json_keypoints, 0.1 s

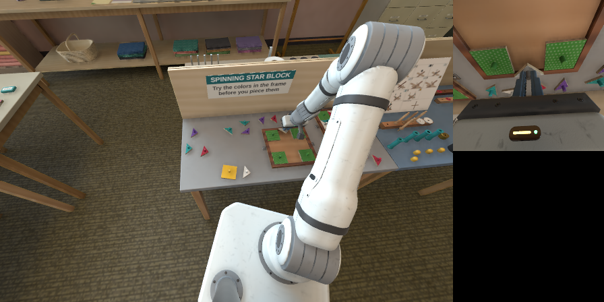R 630 13 47, 34 13 -93, -35 94 0, 9. Base. Camera -9 168 736, 52 14 -84, 25 -97 0
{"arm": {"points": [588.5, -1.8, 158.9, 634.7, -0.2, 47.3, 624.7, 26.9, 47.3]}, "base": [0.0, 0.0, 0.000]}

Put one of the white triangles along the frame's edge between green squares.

{"arm": {"points": [587.8, -1.9, 157.2, 632.6, 3.8, 45.6, 625.7, 22.6, 45.5]}, "base": [0.0, 0.0, 0.001]}
